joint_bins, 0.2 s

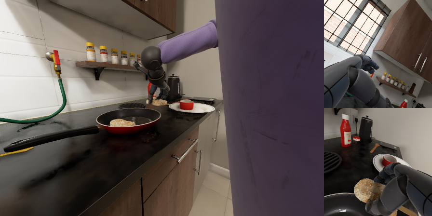R joints -44 120 42 108 59 -86 153, 556 -477 95, 41 -6 -91, -11 -99 1, 43, tips 17 9 106, 26 68 107, 7 68 107. L joints 88 13 -48 143 17 -91 125, 398 -35 407, 30 -94 -13, -90 -24 -35, 83, tips 17 11 104, 26 -92 107, 7 -92 107. Torso joints 236. Camera 228 -77 181, 57 -79 -23, -81 -59 0

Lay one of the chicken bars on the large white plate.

139 101 121 129 118 127 113 86 128 128 128 128 128 128 128 128 128 127 129 127 128 127 129 128 255 128 128 128 128 128 128 128 128 128 129
